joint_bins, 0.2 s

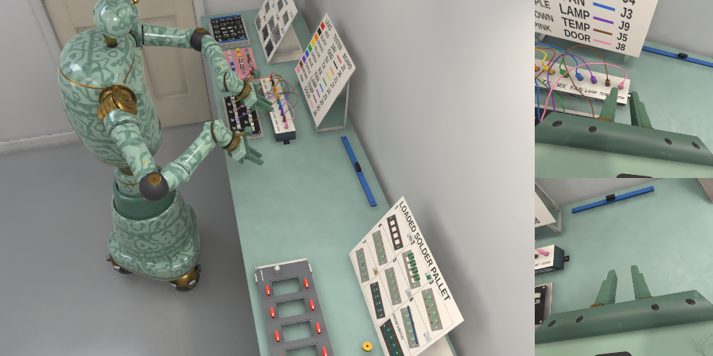R joints 45 69 -48 125 61 -79 77, 508 -329 164, 67 -1 -74, 0 -100 2, 26. L joints 86 1 -92 81 64 -98 116, 594 -58 176, 71 1 -70, 1 -100 -1, 22. Torso joints 342. Base. Camera 373 -1626 1448, 8 68 -73, 98 -17 -5

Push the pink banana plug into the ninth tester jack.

129 128 128 129 129 127 128 60 134 132 131 156 146 99 152 51 126 128 128 128
